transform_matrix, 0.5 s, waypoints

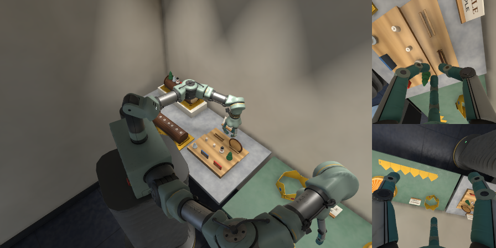R 387 -507 467, 0 0 -100, 0 100 0, 142, tips 0 -82 147, 71 41 147, -71 41 147. L 590 89 157, -1 1 -100, 94 34 -1, 22, tips 0 19 146, 16 -9 147, -17 -9 147. Base. Camera -54 -579 1193, 30 61 -73, 89 -45 -1
right matrix: -1.000 0.002 -0.001 0.387 0.002 1.000 0.001 -0.507 0.001 0.001 -1.000 0.467; gripper: 0.142; thumb: 0.000 -0.082 0.147; index: 0.071 0.041 0.147; middle: -0.071 0.041 0.147
left matrix: -0.339 0.941 -0.012 0.590 0.941 0.340 0.006 0.089 0.009 -0.009 -1.000 0.157; gripper: 0.022; thumb: 0.000 0.019 0.146; index: 0.016 -0.009 0.147; middle: -0.017 -0.009 0.147
base: 0.000 0.000 0.000

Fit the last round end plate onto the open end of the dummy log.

right matrix: -1.000 0.002 -0.001 0.387 0.002 1.000 0.002 -0.506 0.001 0.002 -1.000 0.467
left matrix: -0.264 0.965 -0.003 0.617 0.964 0.264 0.007 0.051 0.007 -0.001 -1.000 0.136; thumb: 0.000 0.020 0.146; index: 0.016 -0.009 0.146; middle: -0.016 -0.009 0.146
